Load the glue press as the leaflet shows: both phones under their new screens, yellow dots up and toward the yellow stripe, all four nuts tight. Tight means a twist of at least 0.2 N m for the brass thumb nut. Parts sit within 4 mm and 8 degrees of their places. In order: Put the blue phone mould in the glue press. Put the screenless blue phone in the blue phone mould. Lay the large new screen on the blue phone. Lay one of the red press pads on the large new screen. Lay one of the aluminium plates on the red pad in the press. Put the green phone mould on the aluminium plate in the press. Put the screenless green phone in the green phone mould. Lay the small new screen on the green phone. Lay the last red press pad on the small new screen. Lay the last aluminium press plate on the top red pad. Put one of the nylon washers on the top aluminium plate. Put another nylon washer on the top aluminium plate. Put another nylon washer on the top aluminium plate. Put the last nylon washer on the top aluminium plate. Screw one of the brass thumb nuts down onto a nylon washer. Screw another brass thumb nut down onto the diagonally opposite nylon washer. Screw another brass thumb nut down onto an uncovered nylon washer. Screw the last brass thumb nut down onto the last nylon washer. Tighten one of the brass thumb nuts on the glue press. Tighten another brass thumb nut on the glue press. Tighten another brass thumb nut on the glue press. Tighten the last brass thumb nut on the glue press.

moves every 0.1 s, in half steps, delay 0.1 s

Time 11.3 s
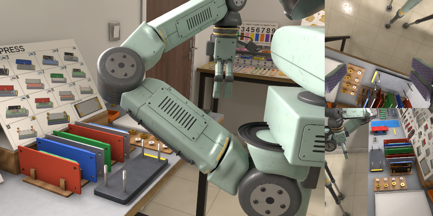C518 R541552455500600500489500401120e478533405

hold
R500494500
R500480500e500482500
R500464500e500464500
R500454500e500454500
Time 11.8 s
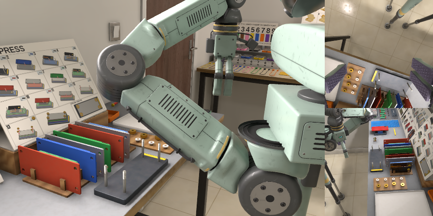C518 R541550455500600500489500401120e479531405

R500454500e500454500
R500462500e497458500
R500478500e497474500
R500494500
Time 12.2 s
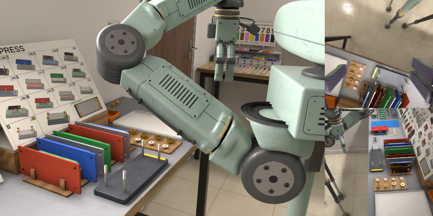C518 R541540455500600500489500401120e479522405

hold
hold
hold
hold
B500499501
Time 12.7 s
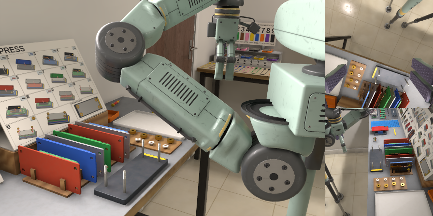C518 R541540455500600500489500401120e478521405

B499497503
B497493505
B495489508
B493486510
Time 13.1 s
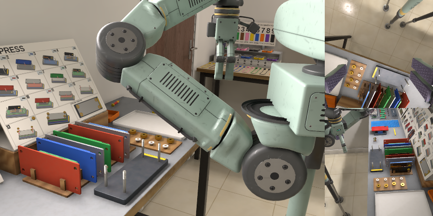C518 R541540456500600500490500400120e479521405

B492483513
B491480516
B490476518
B488472521
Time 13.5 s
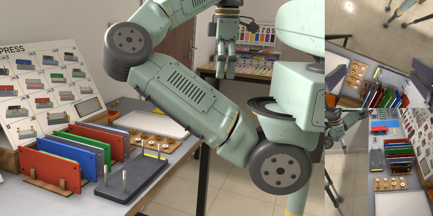C518 R542540461500600500494500400120e482521407

B487470522
B486468525
B485465527
B484462529
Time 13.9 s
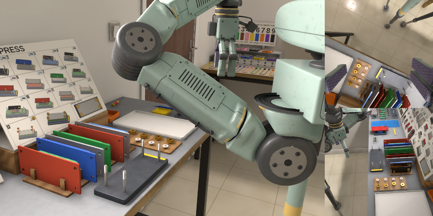C518 R543540468500600500501500400120e486521410

B484460530
B483459531
B482457533
B482456533
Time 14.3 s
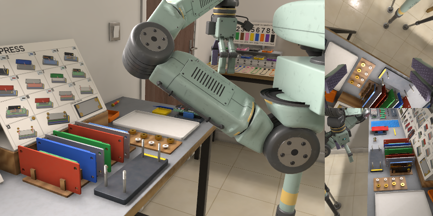C518 R543540478500600500510500400120e492521415

B481454535
B480453535
B480453535
B480452536
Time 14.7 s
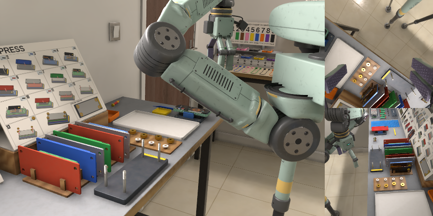C518 R543540490500600500520500402120e498521422

B481453536
B481454535
B481454535
B481455535
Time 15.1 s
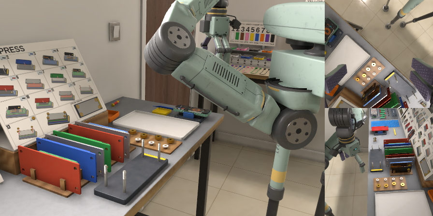C518 R541540501500600500530500405120e504521429

B481455535
B482457533
B483459531
B483459530
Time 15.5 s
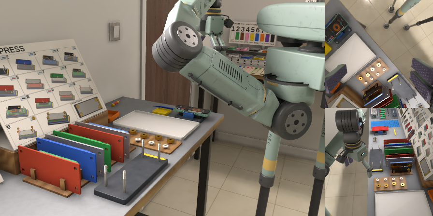C518 R539540511500600500538500408120e509521436

B484461529
B485464527
B486467526
B486469524
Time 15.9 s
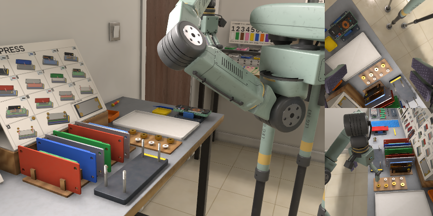C518 R536540520500600500546500411120e512521443

B487472521
B489475519
B491478517
B492481514
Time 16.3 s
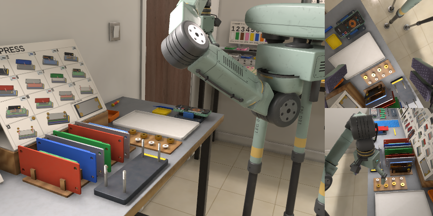C518 R533540526500600500552500414120e514521448

B493485511
B495488509
B497492507
B498495504
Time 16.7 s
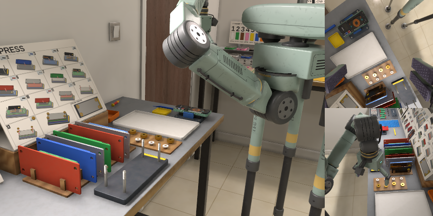C518 R531540530500600500555500416120e515521451

hold
hold
hold
E501500
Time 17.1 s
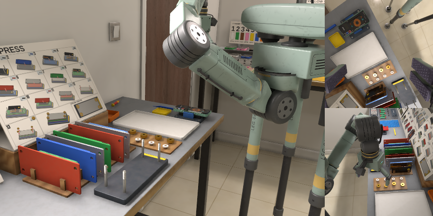C518 R531540530500600500555500417120e515521452

E514499
E539497
E565495
E577494
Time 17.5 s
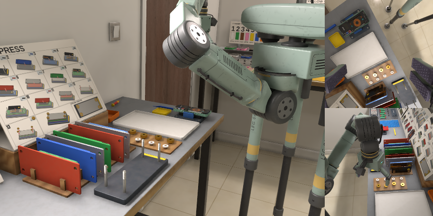C518 R531540530500600500555500417120e515521452

E564495
hold
hold
hold
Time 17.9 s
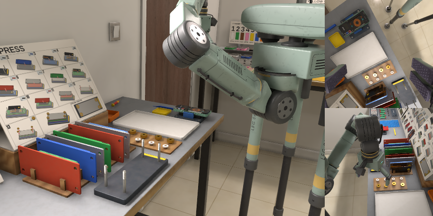C518 R531540530500600500555500417120e515521452

hold
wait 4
R498502499501498498500
R492506497503496499500
R487512494503492497500e505506479
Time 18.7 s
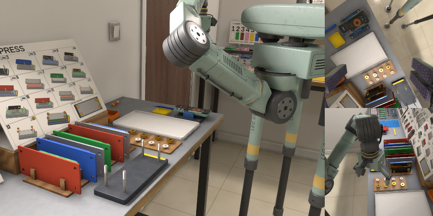C518 R531540530500600500556500417120e515521452

R484518492504490495500e511504468
R480522491506486494500e513508460
R473526487509482492500e516514453
R470528483511480491500e520516446
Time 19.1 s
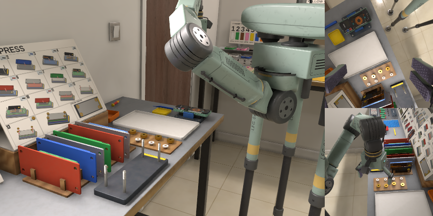C518 R528543529503600503560500420120e517522446

R465532480514476490500e527516439
R462536476516474491500e533520433
R457540471516470489500e540522427
R457542464518468489500e548522426
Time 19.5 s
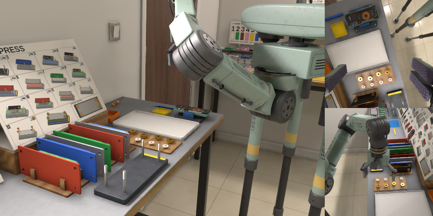C518 R520551525509599514574503433120e522526434

R455542459520466490500e556526422
R454542455522464491500e564528422
R453542450524462491500e574528424
R452542444525458494500e585530423
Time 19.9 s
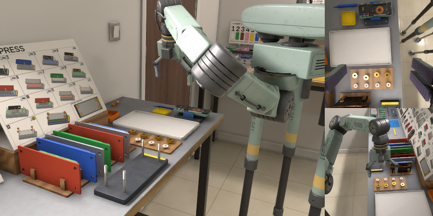C518 R511560517511595530588504453120e533531418

R455540438527458496500e591530431
R457538433528456497500e602530435
R459536427528454499500e608532442
R463532422527454501500e612532451
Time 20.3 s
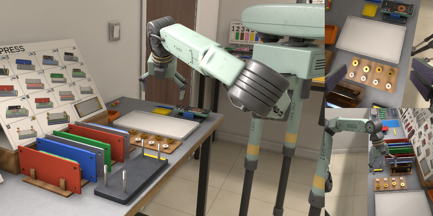C518 R502567506504588548598506480120e553538403

R466530419528454503500e617532459
R471528416528454505500e618532470
R474524413528454505500e619532479
R480522409527454507500e622530488
